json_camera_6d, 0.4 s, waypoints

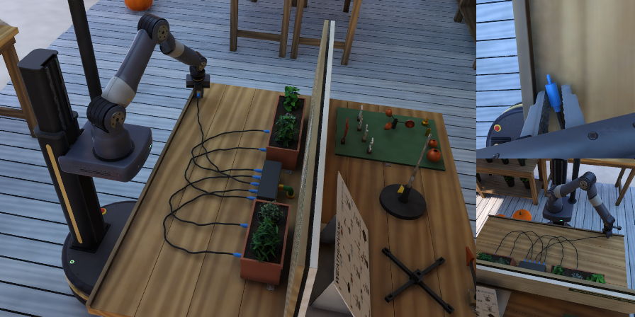R -192 -310 2141, -4 55 83, 100 1 5, 19. Base. Camera 1222, 3 -74 -67
{"arm": {"position": [-0.192, -0.310, 2.141], "rotation": [-0.021, -0.834, 0.551, 0.999, 0.006, 0.047], "gripper": 0.019}, "base": [0.000, 0.000, 0.000]}

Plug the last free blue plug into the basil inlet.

{"arm": {"position": [-0.191, -0.309, 2.142], "rotation": [-0.020, -0.834, 0.551, 0.999, 0.006, 0.046], "gripper": 0.000}, "base": [0.000, 0.000, 0.000]}
